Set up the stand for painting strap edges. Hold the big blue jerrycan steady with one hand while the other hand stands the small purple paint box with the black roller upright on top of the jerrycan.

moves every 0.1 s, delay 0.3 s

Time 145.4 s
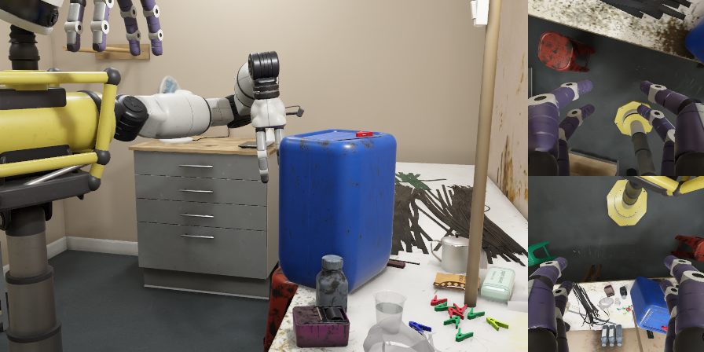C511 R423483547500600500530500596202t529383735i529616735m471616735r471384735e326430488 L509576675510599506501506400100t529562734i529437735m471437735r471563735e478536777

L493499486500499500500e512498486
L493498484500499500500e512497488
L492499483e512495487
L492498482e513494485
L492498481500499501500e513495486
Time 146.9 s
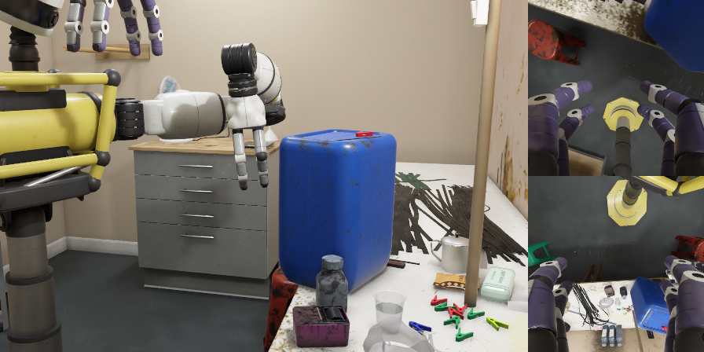C511 R423483547500600500530500596202t529383735i529616735m471616735r471384735e326431488 L493572633511599509506509401100t529562734i529437735m471437735r471563735e505529738

L489495444e502458457
L492495443e501467457
L493496442e501477453
L495498442e501487451
L498499443
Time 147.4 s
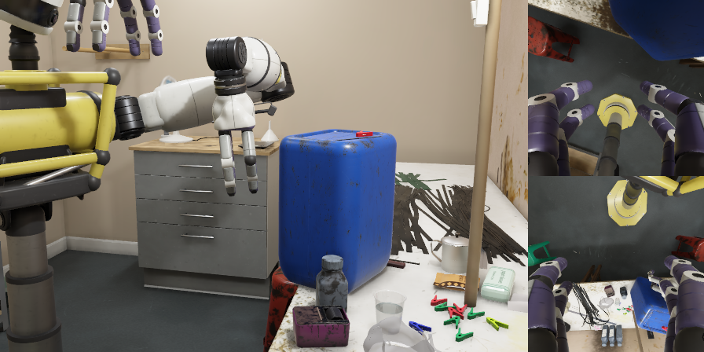C511 R423483547500600500530500596202t529383735i529616735m471616735r471384735e326430488 L486569601510599511505510401100t529562734i529437735m471437735r471563735e511503704

L501499442
L503500440
L505502442
L508504442
L512504444
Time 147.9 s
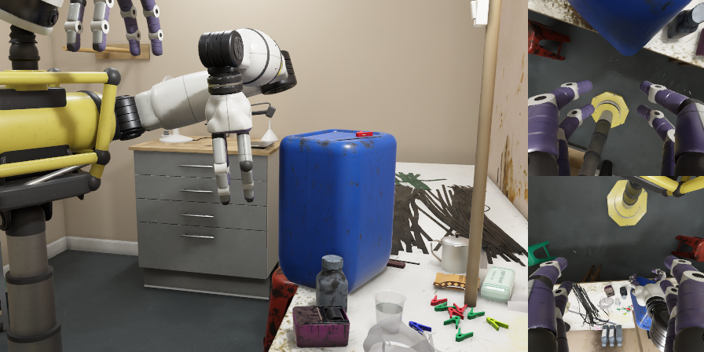C511 R423483547500600500530500596202t529383735i529616735m471616735r471384735e326430488 L485568571509599510505510401100t529562734i529437735m471437735r471563735e510498675

L515506444e491501458
L518508444
L521510445
L524511448
L527513449
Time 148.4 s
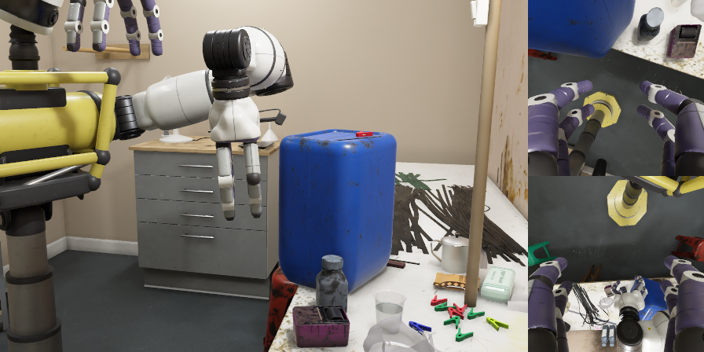C511 R423483547500600500530500596202t529383735i529616735m471616735r471384735e326430488 L490570545508599511505510401100t529562734i529437735m471437735r471563735e507499654

L529515451
L531518454
L534520457
L537523460
L531520468
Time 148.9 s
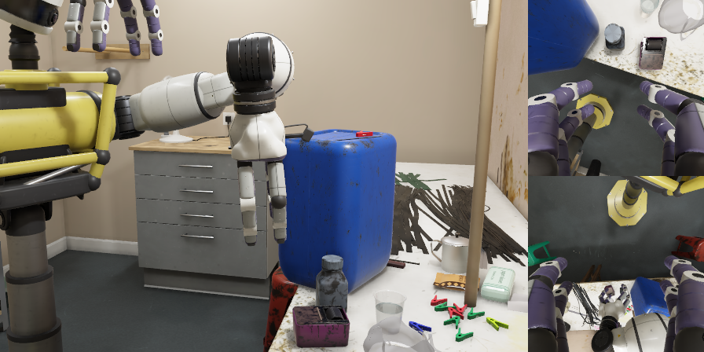C511 R423483547500600500530500596202t529383735i529616735m471616735r471384735e326430488 L503576518507599511505510401100t529562734i529437735m471437735r471563735e499503629

L517513483497500496500
hold
hold
hold
hold
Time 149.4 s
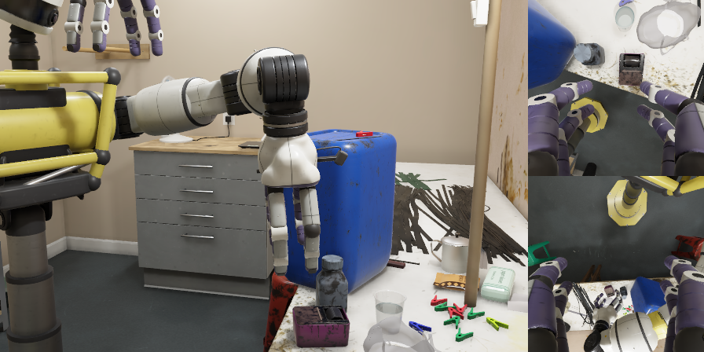C511 R423483547500600500530500596202t529383735i529616735m471616735r471384735e326430488 L516584503508599510505509401100t529562734i529437735m471437735r471563735e489510611

L501501499
L501501499
hold
hold
hold
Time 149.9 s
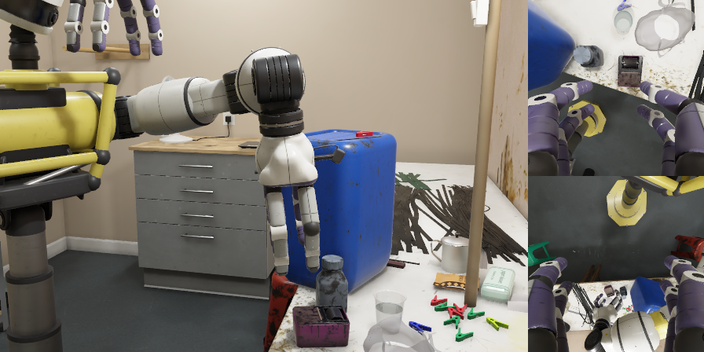C511 R423483547500600500530500596202t529383735i529616735m471616735r471384735e326430488 L516584503510599508505507400100t529562734i529437735m471437735r471563735e491510613

hold
L515513487
L530526476
L534537473
L528535479
L518531487
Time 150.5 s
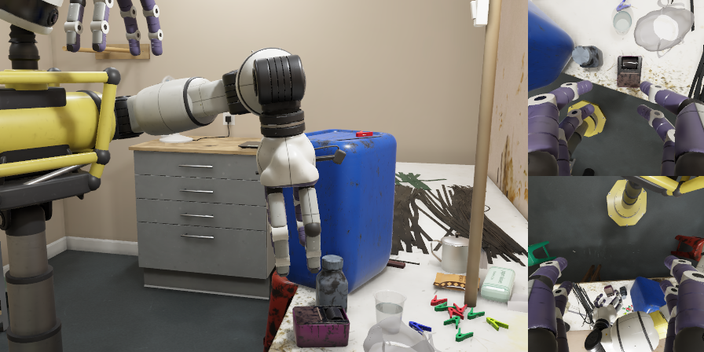C511 R423483548500600500530500596202t529383735i529616735m471616735r471384735e326430487 L518586502510599507505507400100t529562734i529437735m471437735r471563735e490511611

L511525493
L506515496
L503506498
hold
hold
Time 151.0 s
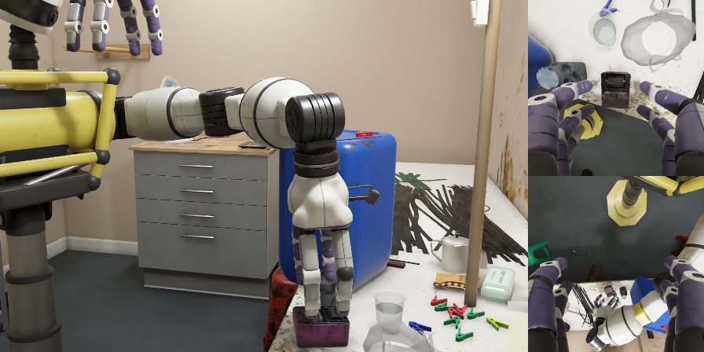C511 R423483547500600500530500596202t529383735i529616735m471616735r471384735e326430488 L530603493508599509505508400100t529562734i529437735m471437735r471563735e477524594

hold
hold
hold
hold
hold
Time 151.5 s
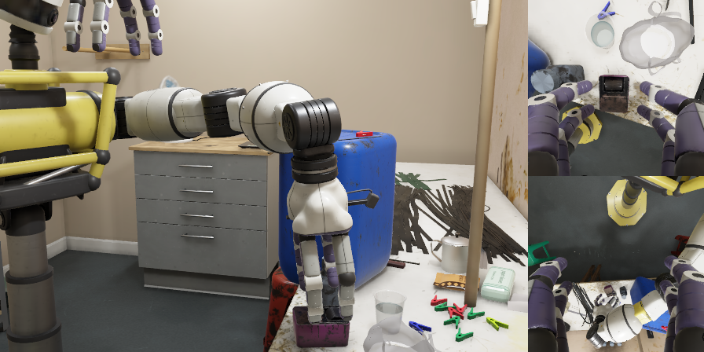C511 R423483547500600500530500596202t529383735i529616735m471616735r471384735e326430488 L531604492510599508505507400100t529562734i529437735m471437735r471563735e478524595

hold
L495509503
L491518504
L493525504
L498525502
